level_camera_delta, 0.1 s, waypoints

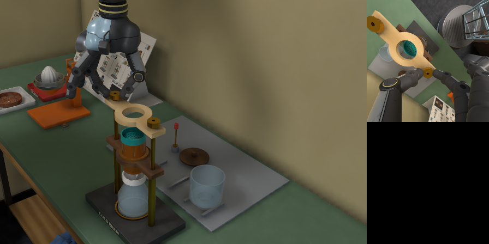R -134 439 867, -1 100 0, -99 -1 12, 21, tips 0 -23 175, 30 94 176, 0 21 177, -30 95 176. Base. Camera 771, 3 51 86, 100 -6 0

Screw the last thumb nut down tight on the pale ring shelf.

R500499500500501500485t500504499i500500500m500493498 B500500500
